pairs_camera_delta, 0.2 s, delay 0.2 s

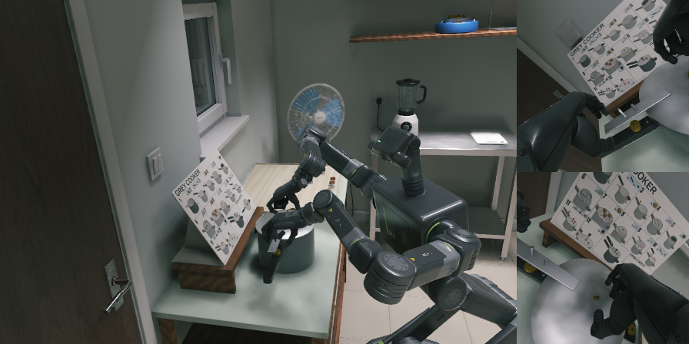R 96 157 1512, 7 92 38, -97 -3 26, 32, tips 15 14 108, 16 79 109, 6 43 74, -10 40 67, -21 39 60. L 61 221 1332, -26 86 44, 93 34 -12, 44, tips 15 -17 124, 24 -76 125, 6 -77 126, -10 -41 66, -21 -39 60. Base. Camera 911, -7 -92 -38

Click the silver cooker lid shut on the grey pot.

R: position x=+1 y=+6 z=+2 grip=+1 thumb thumb_x=+0 thumb_y=+0 thumb_z=+0 index index_x=+0 index_y=+0 index_z=+0 middle middle_x=+0 middle_y=+0 middle_z=+0 ring ring_x=+0 ring_y=+0 ring_z=+0 little little_x=+0 little_y=+0 little_z=+0 | L: position x=+0 y=+0 z=+0 grip=-1 thumb thumb_x=+0 thumb_y=+0 thumb_z=+0 index index_x=+0 index_y=+0 index_z=+0 middle middle_x=+0 middle_y=+1 middle_z=+0 ring ring_x=+0 ring_y=+0 ring_z=+0 little little_x=+0 little_y=+0 little_z=+0 | base forward=+0 left=+0 turn_left=+0.0
